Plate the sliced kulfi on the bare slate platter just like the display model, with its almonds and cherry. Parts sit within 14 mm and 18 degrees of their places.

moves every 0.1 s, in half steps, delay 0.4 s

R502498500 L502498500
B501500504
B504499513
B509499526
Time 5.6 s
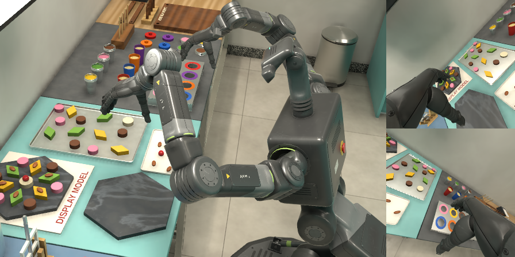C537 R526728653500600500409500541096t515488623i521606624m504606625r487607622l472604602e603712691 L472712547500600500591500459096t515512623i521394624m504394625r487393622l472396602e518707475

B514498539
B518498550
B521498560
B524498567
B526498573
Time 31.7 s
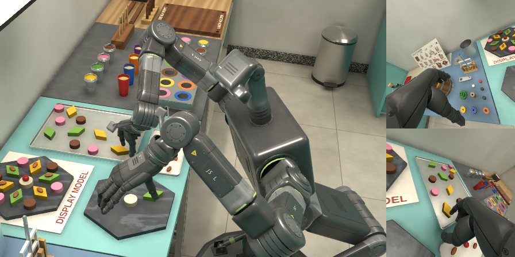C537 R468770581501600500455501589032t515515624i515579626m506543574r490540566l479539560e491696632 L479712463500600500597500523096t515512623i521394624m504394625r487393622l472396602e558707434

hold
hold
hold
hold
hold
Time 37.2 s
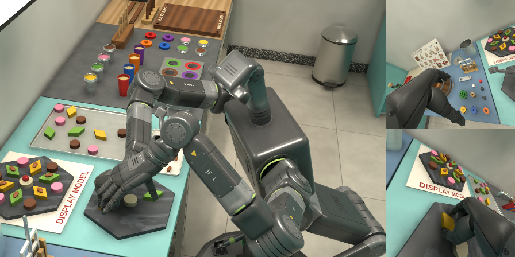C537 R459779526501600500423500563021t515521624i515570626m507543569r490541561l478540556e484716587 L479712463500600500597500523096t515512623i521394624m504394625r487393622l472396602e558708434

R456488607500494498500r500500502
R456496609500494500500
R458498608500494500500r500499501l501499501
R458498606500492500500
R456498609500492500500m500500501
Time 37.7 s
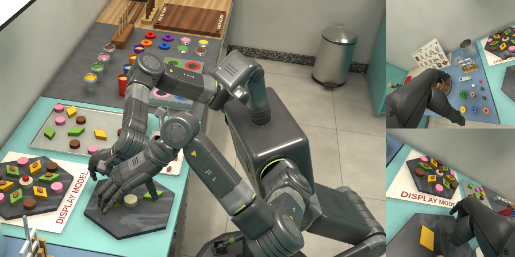C537 R453770541500600500420500561031t515515624i515579626m507543573r490541564l478540558e482710600 L479712463500600500597500523096t515512623i521394624m504394625r487393622l472396602e558708434

R456498609500494500500
R456498609500494500500
R458496608500494500500
R458498610500494500500
R458498608500494502500
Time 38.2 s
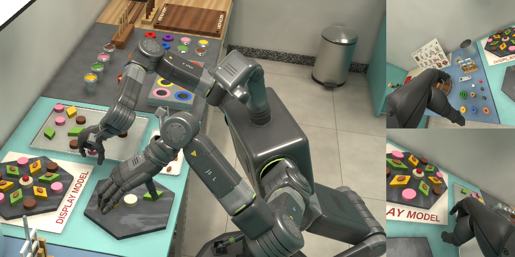C537 R441770568500600500417500555031t515515624i515579626m507543574r490540566l479539560e482711628 L479712463500600500597500523096t515512623i521394624m504394625r487393622l472396602e558708434

R456498607500494502500
R459500604500492500500
R462504596500492500500
R470512575502494502500
R479520552502494502500
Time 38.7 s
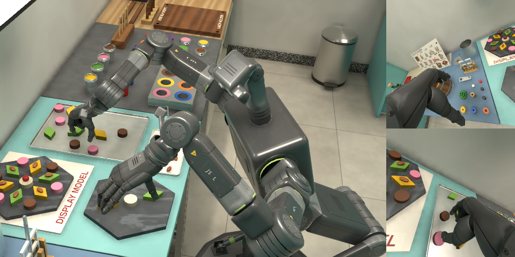C537 R430770596500600500414500550031t515515624i515579626m507543574r490540566l479539560e489715651 L479712463500600500597500523096t515512623i521394624m504394625r487393622l472396602e558708434

R491518527
R499510508
R502502500500500500500
hold
hold
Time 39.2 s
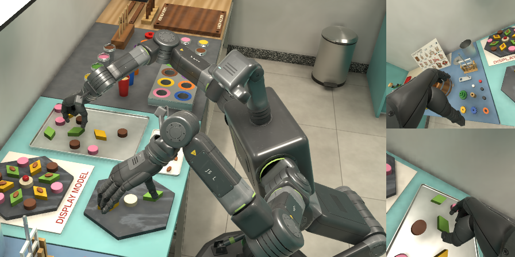C537 R421773616500600500411500545031t515515624i515579626m507543574r490540566l479539560e496721664 L479712463500600500597500523096t515512623i521394624m504394625r487393622l472396602e558708434

R502498498
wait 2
R502516500t500503500i500496500
R502534500t500505500i500494500 L502498500
R502538500
R502526500t500504500i500494500
R502512500t500504500i500494500
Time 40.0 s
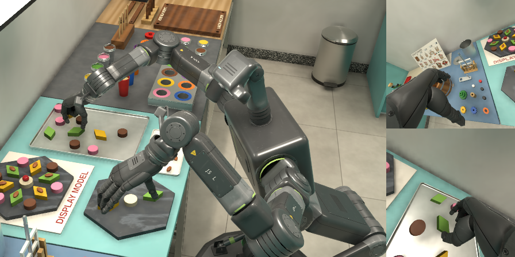C537 R421774616500600500411500545031t515515624i515579626m507543574r490540566l479539560e497722665 L479712463500600500597500523096t515512623i521394624m504394625r487393622l472396602e558708434

Ri500494500
R502498500t500504500i500493500
R502494500t500501500i500497499
R502476500t500504499i500495498m500500498r500500499l500500499
R505456495500498500500m500500497r500500497l500500498
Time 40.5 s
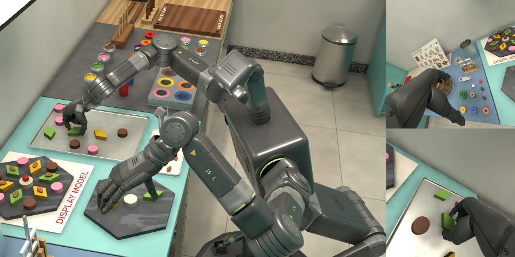C537 R421782616500600500411500545021t515521624i515571626m507543574r490540566l479539560e496725665 L479712463500600500597500523096t515512623i521394624m504394625r487393622l472396602e558708434

R516442470500490500500t501507499i501495499l501500497e501472492
R532442441500482500500m500500497r500500497e496468485
R543458419500478500500e489474476
R548482405500478500500t500504499i500494499m500500497r500501498l500501499e482484469
R549496399500478500500e477486461
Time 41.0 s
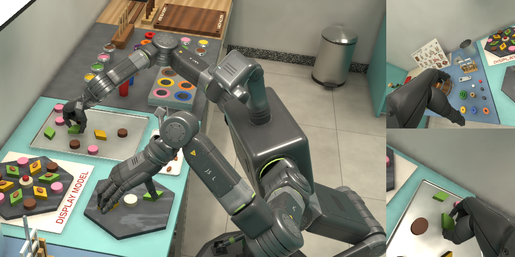C537 R422778616500600500411500545018t515522624i515567625m507543573r490540565l479539559e496723665 L479712463500600500597500523096t515512623i521394624m504394625r487393622l472396602e558708434

R551498400500478500500e473486456
R553498400500478500500e474486452
R553498402498478500500e475486446
R553498400498478500500
R551498402500478500500
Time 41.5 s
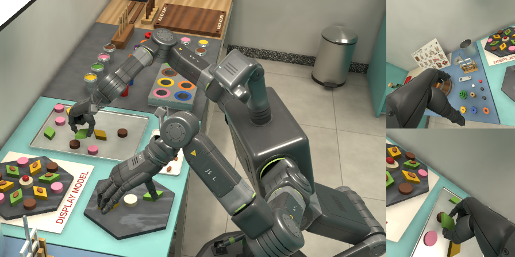C537 R432770595500600500404500528017t515523624i515566625m507543569r490541561l479540556e493717659 L479712463500600500597500523096t515512623i521394624m504394625r487393622l472396602e558708434

R551498402500478498500
R551498402498478498500
R551496400498478500500e481486425
R551498402500478500500
R553496402500478500500
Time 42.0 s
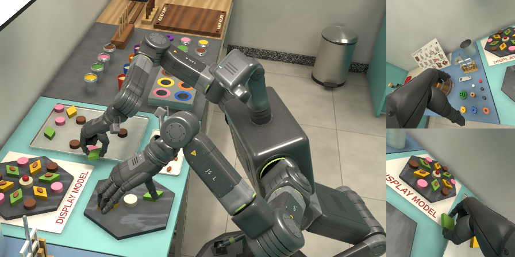C537 R445770569500600501400500508017t515523624i515566625m507543568r490541561l479540556e487714645 L479712463500600500597500523096t515512623i521394624m504394625r487393622l472396602e558708434

R553498402498478500500
R551498402498478500500
R550500404500478500500
R548506409500478500500
R545516417498478500500
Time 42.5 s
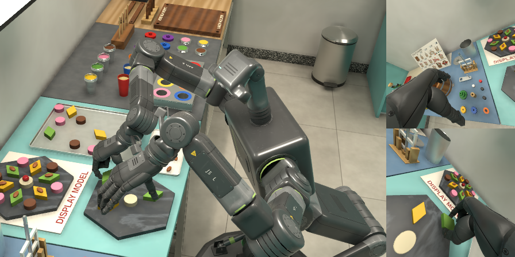C537 R458770543501600501401501489017t515523624i515566625m507543568r490541561l479540556e482710625 L479712463500600500597500523096t515512623i521394624m504394625r487393622l472396602e558708434

R531532443498484500500
R516540472498490502500
R505532493498494502500
R502516502
R502502502
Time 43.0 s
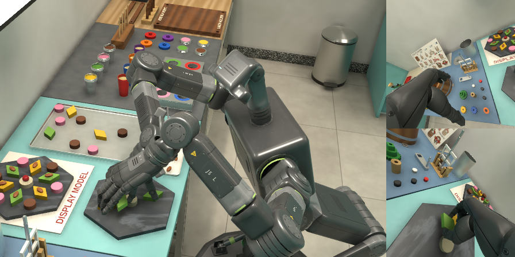C537 R470772518501600501405501469017t515523624i515565625m507543568r490541561l479540556e481711604 L479712462500600500597500523096t515512623i521394624m504394625r487393622l472396602e558708434

hold
R502498502t500505500i501497500l500500499
hold
hold
hold
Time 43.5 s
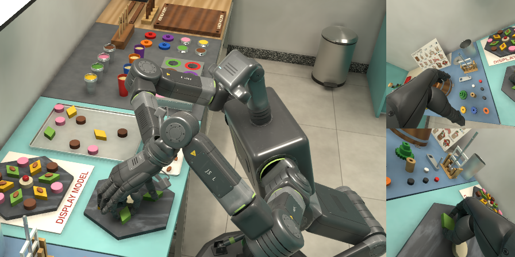C537 R472778514500600500407500464016t515523624i515565625m507543568r490541561l479540556e480715600 L479712463500600500597500523096t515512623i521394624m504394625r487393622l472396602e558708434

hold
Re502494498
hold
R501496504
hold
hold
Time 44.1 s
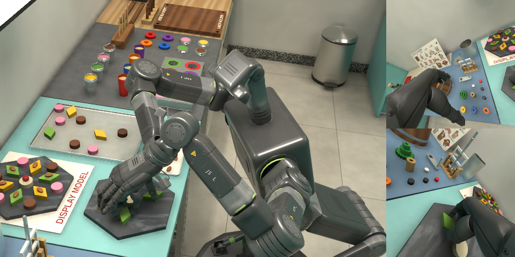C537 R472778514500600500407500464016t515524625i515566626m507543568r490541561l478540555e480715600 L479712463500600500597500523096t515512623i521394624m504394625r487393622l472396602e558708434

hold
R502502502t500502499i500498499
R502504502t500499500i500500501
Ri500501500
Rt500498500i500502500
R502498500t500498500i500502499
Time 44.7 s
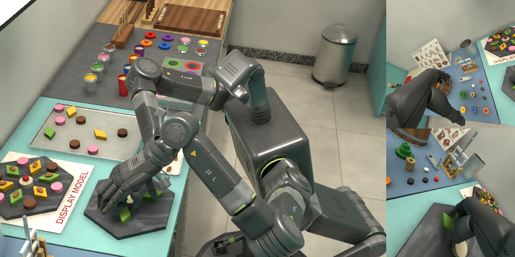C537 R472778514500600500407500464016t515524625i515566626m507543568r490541561l478540555e481714601 L479712463500600500597500523096t515512623i521394624m504394625r487393622l472396602e558708434

R502496500t500497500i500503500
R502478502t500493500i500509500m500500502r500500502l500500502
R499458510t500491500i500511500m500500504
R485450536500502500500t500494500m500500505
R473458569500504500500r500500502l500500502
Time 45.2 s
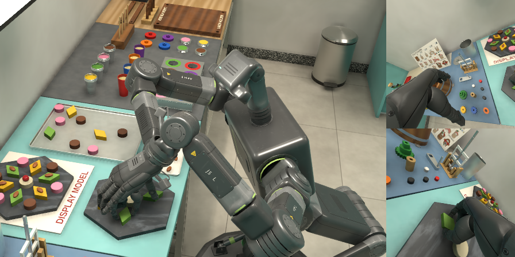C537 R472779514500600500407500464019t515522624i515569626m507543568r490541561l478540555e481715600 L479712463500600500597500523096t515512623i521394624m504394625r487393622l472396602e558708434

R462474592500504500500r500500502
R459490604500504500500i499500500m499500501r500500502
R456496607500504500500r500500502l501500501
R456496605500506500500i500499500
R456498605
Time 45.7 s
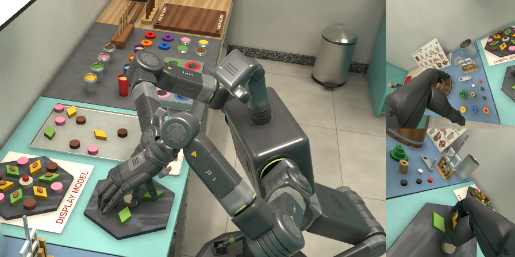C537 R469771521500600500406500466033t515514624i515580626m507543573r490541563l478540557e481711608 L479712462500600500597500523096t515512623i521394624m504394625r487393622l472396602e558708434

R456498605500504500500l500499501e526510596
R456498605500504500500e531512591
R456496605500506500500
R458502608
R456498605500504500500
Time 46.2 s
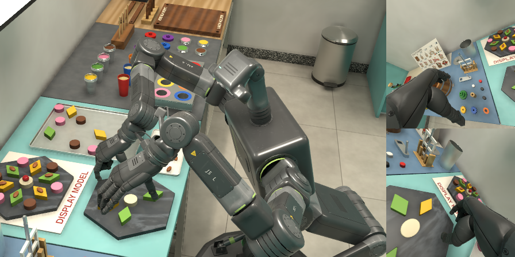C537 R458770548500600500405500469033t515514624i515580626m506543574r490541566l479540559e483714635 L479712463500600500597500523096t515512623i521394624m504394625r487393622l472396602e558708434

R459500604502506500500
R462502594502506500500
R471512573500504500500e529514540
R480520550500504500500e517512522
R491518525
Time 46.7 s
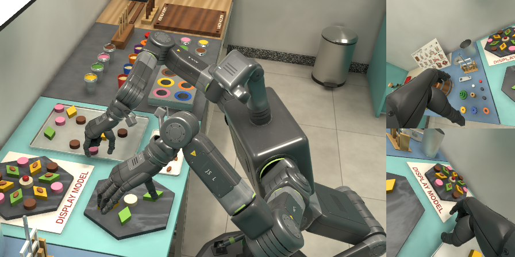C537 R446770575500600499404500473033t515514624i515579626m506543574r490541566l478539560e493719659 L479712463500600500597500523096t515512623i521394624m504394625r487393622l472396602e558708434

R499512510
R502504500
hold
hold
hold
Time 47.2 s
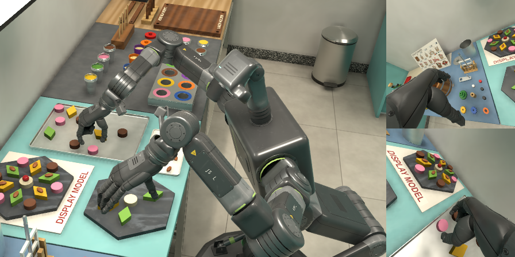C537 R439773592501600500403501477033t515514624i515579626m506543574r490541566l478539560e499723669 L479712463500600500597500523096t515512623i521394624m504394625r487393622l472396602e558708434

hold
hold
hold
R502498498
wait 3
R502516500t500505500i500495500
R502532500
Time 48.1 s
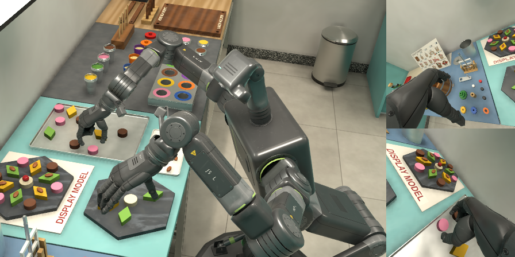C537 R439774592500600500403500477033t515514624i515579626m506543574r490541566l478539560e499724669 L479712463500600500597500523096t515512623i521394624m504394625r487393622l472396602e558708434

R502536500t500505500i500494500
R500528500t500504500i500494500
R502514500t500504500i500494500
R502504500t500504500i500494500
Rt500504500i500493500
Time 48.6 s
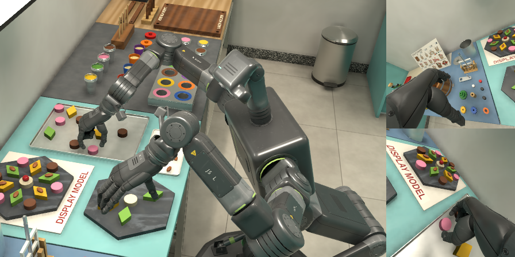C537 R439779591501600500403501477027t515517625i515576626m506543574r490541566l478539560e499725668 L479712463500600500597500523096t515512623i521394624m504394625r487393622l472396602e558708434

R502492500t500505500i500493500
R502474498t500503499i500496499
R503454492500498500500t500505499i500495498m500500498r500500498l501501498
R510442465500492500500m500500497r500500497
R518444436500484500500t500507499i500494499l501500497
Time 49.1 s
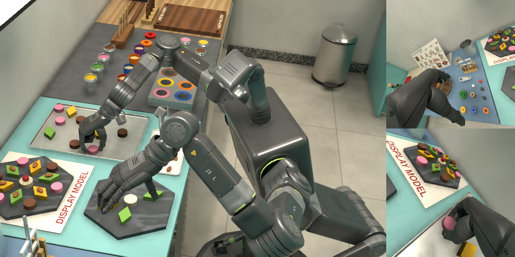C537 R439782591500600500403500477019t515522625i515568626m506543574r490541566l478539560e498726668 L479712463500600500597500523096t515512623i521394624m504394625r487393622l472396602e558708434

R526462408500480500500m500500497r500500497l500500498e465464443
R529484395500480500500
R530494387500482500500
R530500389500482500500m500500498r500501499l500501499
R530498389498480500500
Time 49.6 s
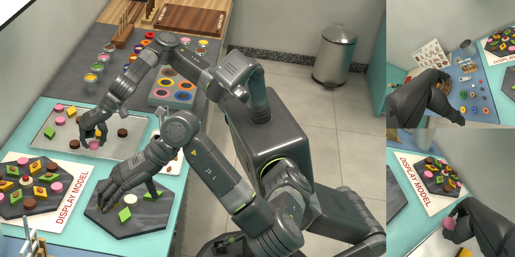C537 R441771582500600500405500470018t515523624i515567626m506543571r490541563l479539557e496722665 L479712463500600500597500523096t515512623i521394624m504394625r487393622l472396602e558708434

R530498391498480500500
R532496391498480502500e471490408
R532496389500482502500e476488402
R530498391500482500500e482490405
R530502391498480500500
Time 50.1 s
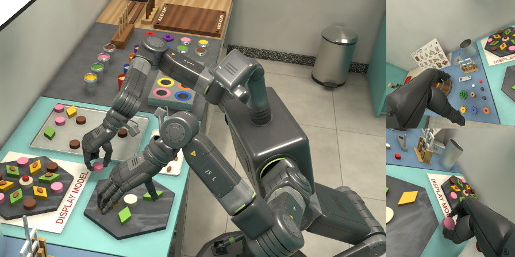C537 R449770553501600500411501454017t515523624i515566626m506543568r490541561l478540555e486717645 L479712463500600500597500523096t515512623i521394624m504394625r487393622l472396602e558708434

R527506397498480502500
R526514407498482500500
R520530436500486500500
R510540469500490500500
R503532492
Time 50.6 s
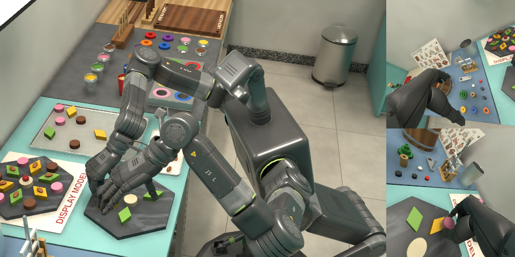C537 R456770524500600500421501439016t515524624i515566626m506543568r490541561l478540555e480715621 L479712462500600500597500523096t515512623i521394624m504394625r487393622l472396602e558708434

R500516500498498502500
hold
hold
hold
hold
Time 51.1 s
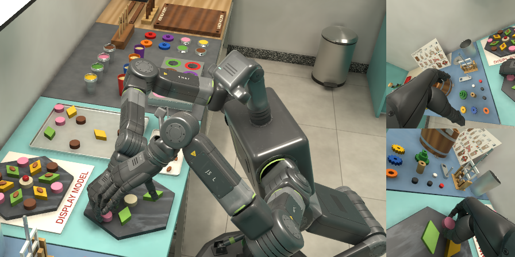C537 R459778512501600501427501432016t515524624i515566626m506543568r490541561l478540555e478719608 L479712463500600500597500523096t515512623i521394624m504394625r487393622l472396602e558708434

hold
hold
R501498504
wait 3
R501500504t500502500i500497500
R501502504t500499500i500499500
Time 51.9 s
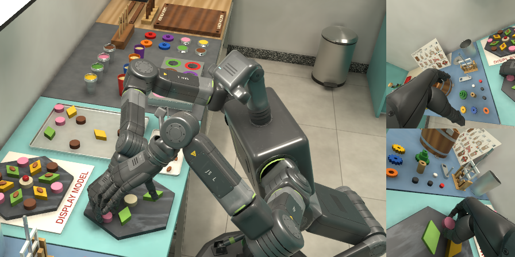C537 R459778512500600500427500432016t515524624i515566626m506543568r490541561l478540555e478720608 L479712463500600500597500523096t515512623i521394624m504394625r487393622l472396602e558708434

R500502502i500501500
Rt500498500i500502500
Rt500498500i500503500
R502494502t500497500i500503500
R502478502t500492500i500510499m500500502r500500502l500500501
R499460508500502500500i500510499l500500502
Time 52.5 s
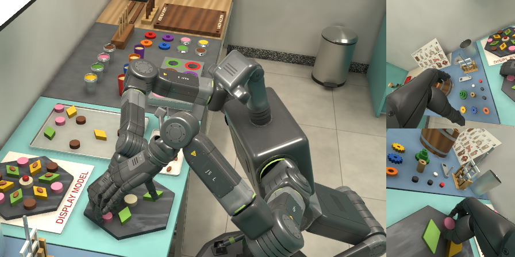C537 R459779512500600500427500432018t515522624i515567626m506543568r490541561l478540555e478720609 L479712463500600500597500523096t515512623i521394624m504394625r487393622l472396602e558708434

R484446530500510500500t500496500m500500502
R469446557500518500500i500503500m500500504r500500502l500500502
R454462581500524500500m500500504
R448484594500524500500r500500502
R443496600500526500500r500499501l501499501e507500571
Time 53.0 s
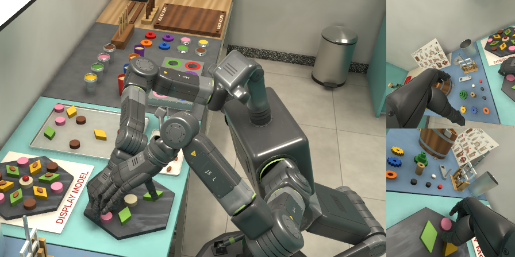C537 R459774513500600500426500432031t514515625i515577625m506543570r490541563l478540557e478718609 L479712463500600500597500523096t515512623i521394624m504394625r487393622l472396602e558708434

R443498600500526500500t501500500r500499501e510500566
R443498598500524500500r500499501e511504560
R443496598500524500500l500500501e512510562
R443498600500526500500e513510556
R443500600500526500500e514508550
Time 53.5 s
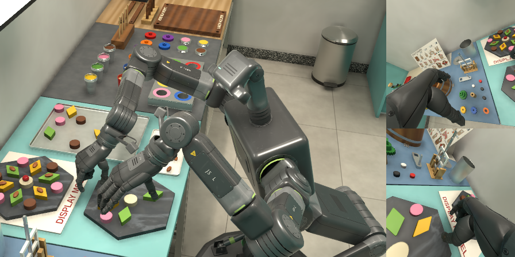C537 R446768535500600500414500450032t514515624i515579625m506543574r490541565l478540559e480715624 L479712463500600500597500523096t515512623i521394624m504394625r487393622l472396602e558708434

R441498597500526500500
R441498597502526500500
R443496598502524500500
R445498598500524500500
R443498598500526502500
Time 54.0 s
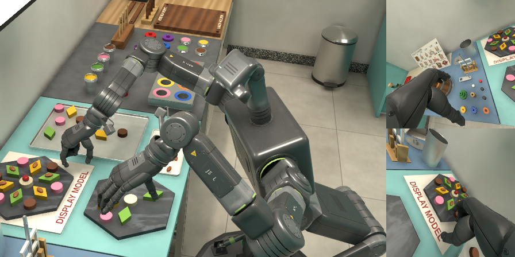C537 R431768560501600500405500470032t515515624i515579625m506543574r490540566l478539560e484717640 L479712463500600500597500523096t515512623i521394624m504394625r487393622l472396602e558708434

R443498598500526502500
R444498596500524500500e508506517
R443498598500524500500e506504513
R446500592502526500500
R451508585502526500500
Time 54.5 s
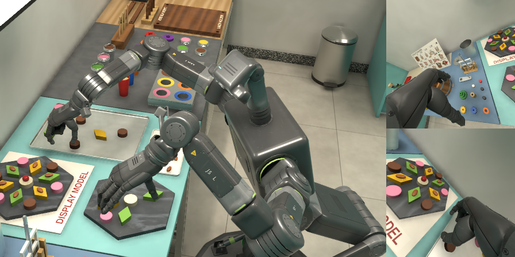C537 R415768585500600500400500493032t515515624i515579625m506543574r490540566l478539560e488720651 L479712463500600500597500523096t515512623i521394624m504394625r487393622l472396602e558708434

R464520564500526502500
R477528541500524502500
R490522519
R498512504502506500500
R502504500
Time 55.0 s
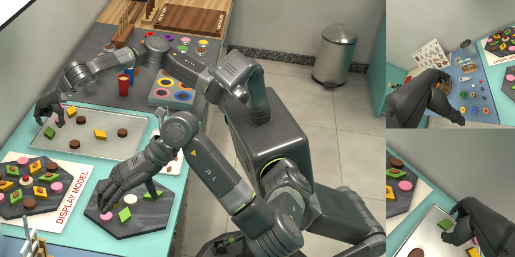C537 R401769609501600500401501515032t515515624i515579625m506543574r490540566l478539560e489722654 L479712463500600500597500523096t515512623i521394624m504394625r487393622l472396602e558708434

hold
hold
hold
hold
R504498499
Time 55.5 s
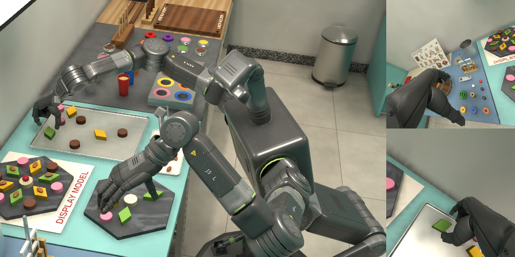C537 R399774613501600500403501524032t515515624i515579625m506543574r490540566l478539560e488724653 L479712463500600500597500523096t515512623i521394624m504394625r487393622l472396602e558708434

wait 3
R502514500t500505500i500495500
R502532498500498500500
R502538500t500505500i500495500
R502528500t500504500i500495500
R504514501t500504500i500495500
Rt500504500i500495500
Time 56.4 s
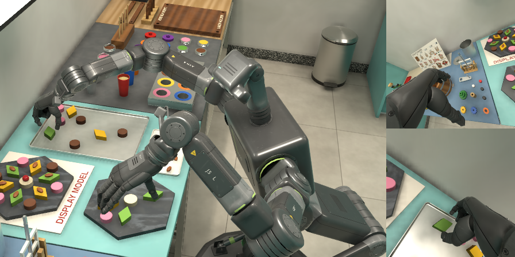C537 R399775612500600500403500524030t515515625i515578625m506543574r490540566l478539560e488724653 L479712463500600500597500523096t515512623i521394624m504394625r487393622l472396602e558708434

Rt500504500i500495500
R502494500t500505500i500494500
R502476498t500502499i500497499
R507454493500498502500t500504499i501495499m500500498r500500498l501500498
R526440473500492502500m500500497r500500497
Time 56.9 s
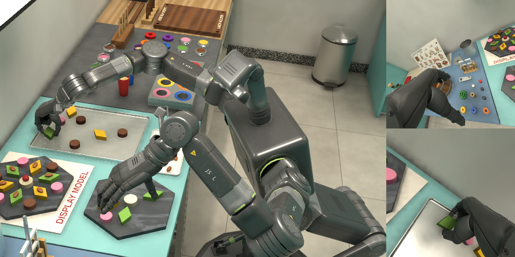C537 R399782612501600500403501524020t515522625i515571626m506543574r490540566l478539560e488727654 L479712463500600500597500523096t515512623i521394624m504394625r487393622l472396602e558708434

R549442450500486500500t500507499i500494499m500500497l500500497
R566460428500482500500m500500497r500500497e508472501
R575482419500482500500r500501498l500500498
R579496415500482498500
R579498413500482498500
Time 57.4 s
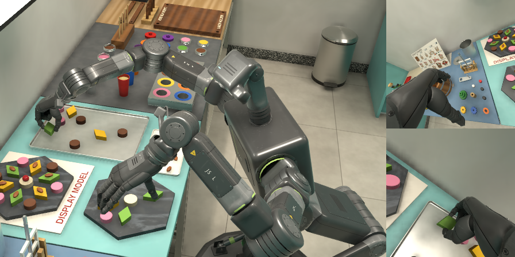C537 R401775610500600500402500521018t515523624i516568626m506543572r490540564l479539558e489724654 L479712463500600500597500523096t515512623i521394624m504394625r487393622l472396602e558708434

R578498413498482500500
R579498413498480500500
R579498415500482498500
R579496415500482498500e486482464
R579496413500482500500e485478456
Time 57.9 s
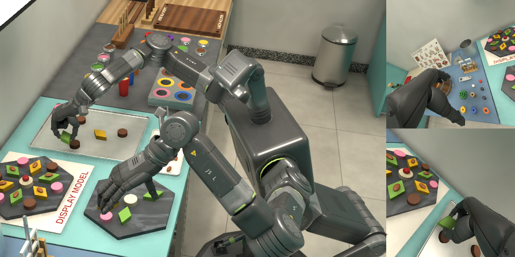C537 R420770589500600501400500506016t515525624i515568625m506543569r490541561l479540556e490719654 L479712463500600500597500523096t515512623i521394624m504394625r487393622l472396602e558708434

R579498415500482500500
R579500415500482498500
R577500417498482498500
R575506419498482500500
R568516428500482500500
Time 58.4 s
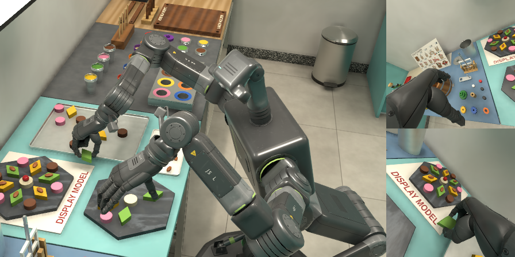C537 R440769567500600500401500489016t515525624i515568625m506543569r490541561l479540556e487715646 L479712463500600500597500523096t515512623i521394624m504394625r487393622l472396602e558708434

R546532451500486500500
R525540475498490500500e491512477
R511532493e495510491
R504516501e497510496
hold
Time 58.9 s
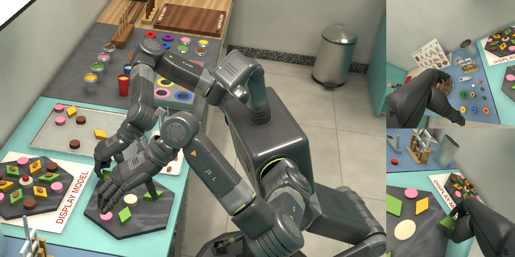C537 R459771545500600501404500473015t515525624i515567625m506543569r490541561l479540556e482713631 L479712463500600500597500523096t515512623i521394624m504394625r487393622l472396602e558708434

hold
hold
hold
hold
R499498504
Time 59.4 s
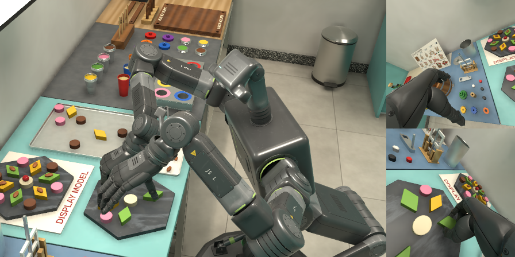C537 R462778542500600500405500469015t515525624i515567625m506543569r490541561l479540556e481715628 L479712463500600500597500523096t515512623i521394624m504394625r487393622l472396602e558708434

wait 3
R502502502t500502500i501498500
R502504502t500499500i500500501
Ri500501500
R502500502t500498500i500501500
Rt500498500i500502499
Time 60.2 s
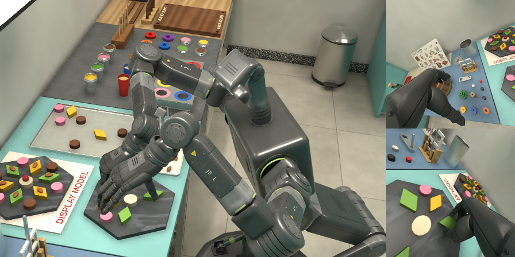C537 R462778542500600500405500469015t515525624i515567625m506543569r490541561l479540556e481715628 L479712463500600500597500523096t515512623i521394624m504394625r487393622l472396602e558708434

R502494502t500497500i500503500
R502478502t500492500i500509500m500500502r500500502l500500501
R499458510l500500502
R491452539m500500504r500499503l500499502
R481456574r500500502l500500502
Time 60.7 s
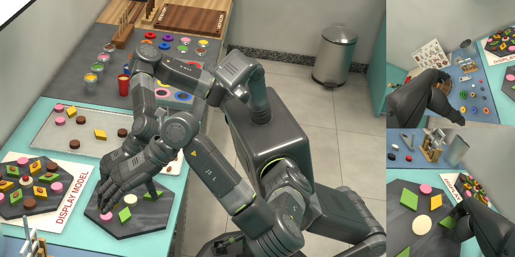C537 R462779542500600500405500469018t515523624i515569626m506543569r490541561l479540556e481716628 L479712463500600500597500523096t515512623i521394624m504394625r487393622l472396602e558708434

R473474599t500499500m500500503r500500502l500500502
R470488609500502500500
R472498611r500500501e542518600
R472498611e549522595
R472498611e553528589
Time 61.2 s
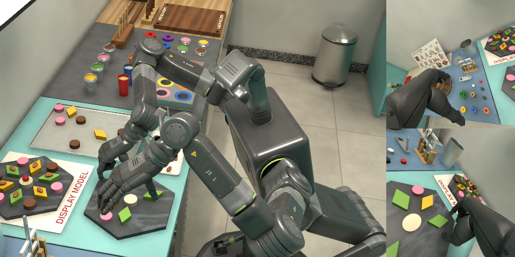C537 R460771549500600500405500469030t515516624i515578626m506543573r491540564l478539558e484713637 L479712462500600500597500523096t515512623i521394624m504394625r487393622l472396602e558708434

R472498611e554532581
R472498613500502500500e557532574
R472498611e556532566
R470500607e556532555
R473504599e549530544
